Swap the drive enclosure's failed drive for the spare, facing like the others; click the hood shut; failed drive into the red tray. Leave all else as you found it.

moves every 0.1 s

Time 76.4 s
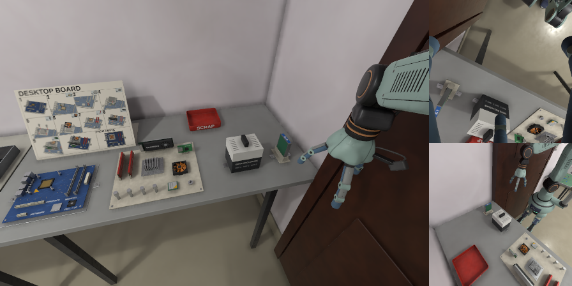C542 R576598331500600501403501475142t500418647i571541647m429541647e544507255

hold
B504500500
B513501501
B525502502
B537503503
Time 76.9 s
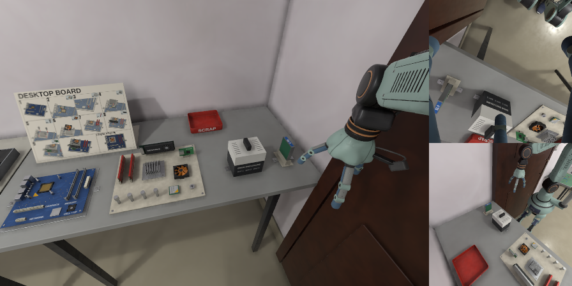C542 R575598332500600501403501475142t500418647i571541647m429541647e545507254

B548504503
B556504504
B560505504
B562505505
B562505505
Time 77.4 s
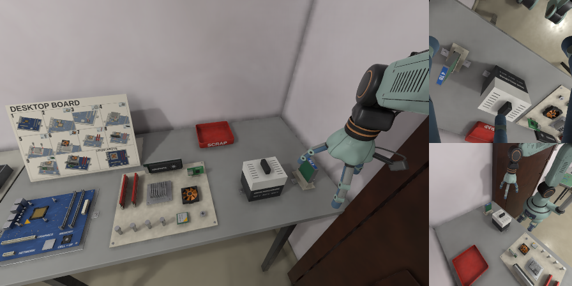C542 R576598331500600501403501475142t500418647i571541647m429541647e546507252

B561505504
B556504504
B547504504
B537503503
B526502502
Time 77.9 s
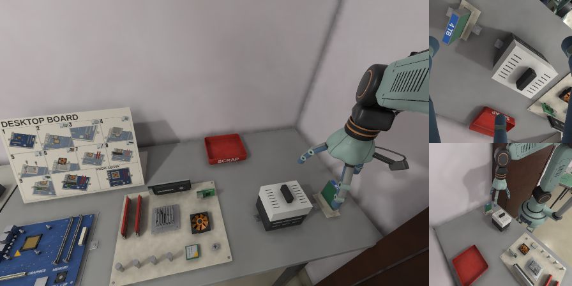C542 R576598331501600500403501475142t500418647i571541647m429541647e545507253

B514501501
hold
hold
hold
hold
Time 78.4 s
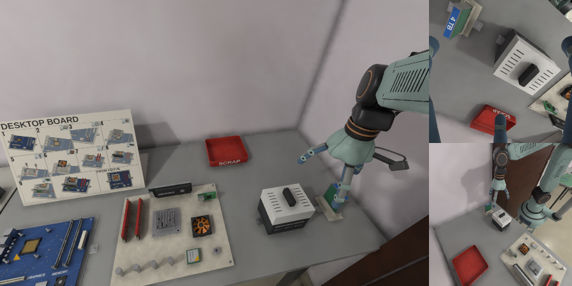C542 R576598331500600501403501475142t500418647i571541647m429541647e544507255

hold
hold
hold
R491504500500501500500t500512500i490494500m510494500
R481509499
R469515499500502500500t500510499i491495499m509495499
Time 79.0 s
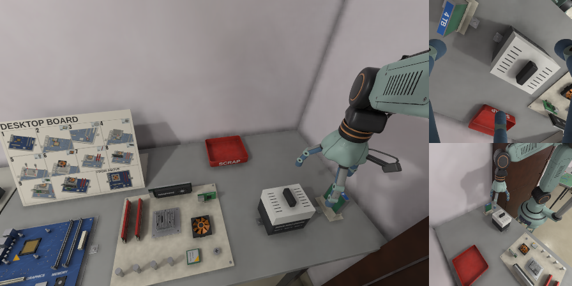C542 R573599331500600500403501476133t500425647i565537647m435537647e544507254

R460519498500503500500t500506499i491495499m509495499
R459522499500504500500t500506500i490495500m510495500
R466524499500504501500t500506500i490494500m510494500
R479526499t500506500i489494500m511494500
R490526499t500507500i490494500m510494500
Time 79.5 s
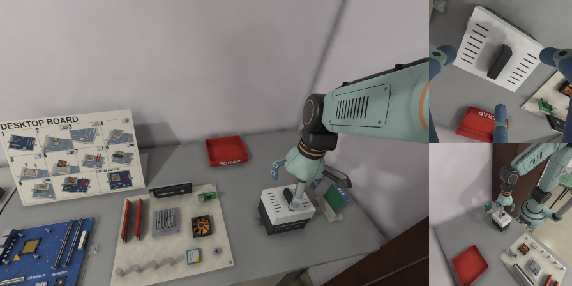C542 R553612331501600500402501482100t500438646i548528647m452528647e545507256

R497523500t500508500i490494500m510494500
R499519500t500509500i490494500m510494500
R500511500t500509500i490494500m510494500
R500503500t500509500i491495500m509495500
Rt500511500i496497500m504497500
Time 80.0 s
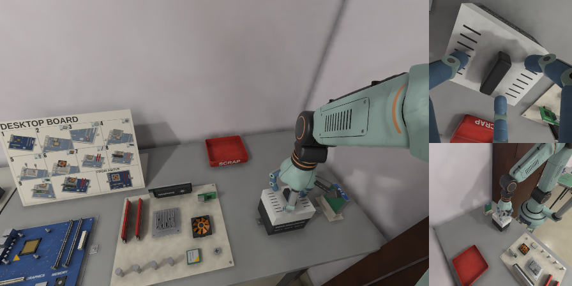C542 R552621331500600500402500482068t500452647i533519647m467519647e545508260

Rt500512500i497498500m503498500
Rt500501500i498499500m502499500
Rt500509498i485491495m515491495
R501501500t500502500i499499500m501499500
R502502500t500512498i490494497m510494497
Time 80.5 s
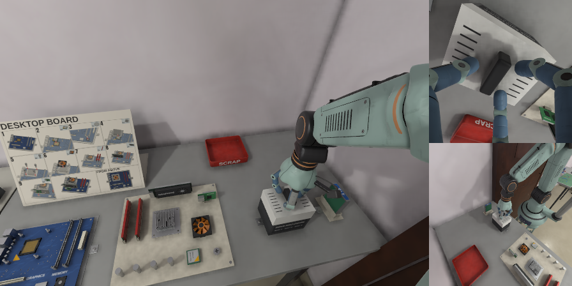C542 R552621331500600500402500482044t500464646i524513645m476513645e545508260

R502503501t500501501i507504502m493504502
hold
hold
Rt500502500i499500500m501500500
Rt500512500i490494500m510494500
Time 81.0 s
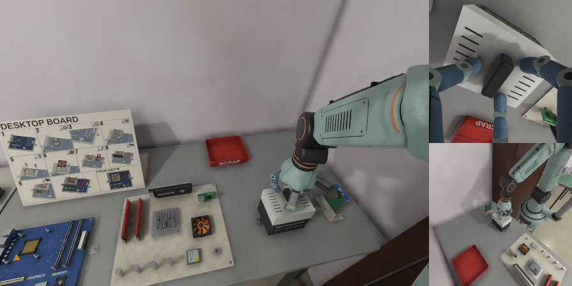C542 R553621331500600500402500482051t500466647i529517646m471517646e546508261

Rt500512500
Rt500512500i490494500m510494500
Rt500509500i492495500m508495500
Rt500511496i486492494m514492494
Rt500522487i473485481m527485481
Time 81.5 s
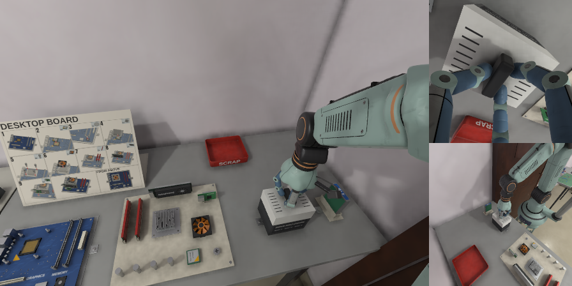C542 R553621331500600500402500482020t500481647i515509646m485509646e546508261

Rt500532477i465479467m535479467
Rt500532477i472480473m528480473
Rt500535476i476478476m524478476
hold
Rt500533477i477477476m523477476
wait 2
Ri478476476m522476476
hold
Rt500534476i479476477m521476477
R500495500
R500489500
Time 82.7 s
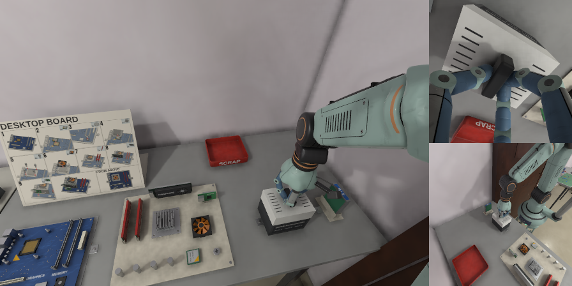C542 R553621331500600500402500482009t500482645i506508642m494508642e546508261

R499480500i480475477m520475477
R499476499t500533477i472479471m528479471
R498472506
R497467516
R493476530
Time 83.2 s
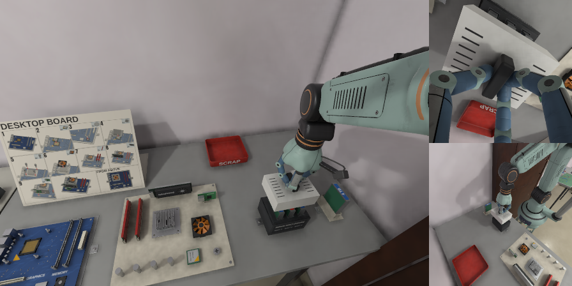C542 R552606336500600501402500482009t500483645i505508642m495508642e545507256

R488491543
R486499551
R486501552
R489512543
R491527533
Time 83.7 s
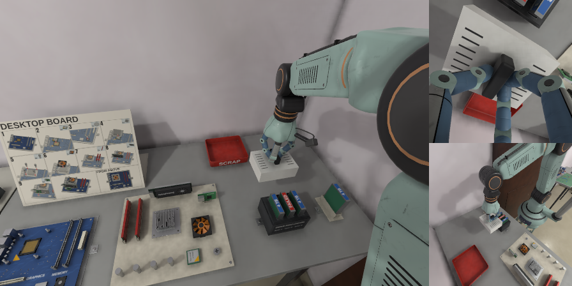C542 R546607359500600500402500482009t500483645i505508642m495508642e545514278

R495540520
R498548507
R500548499
R501543498
R500533499
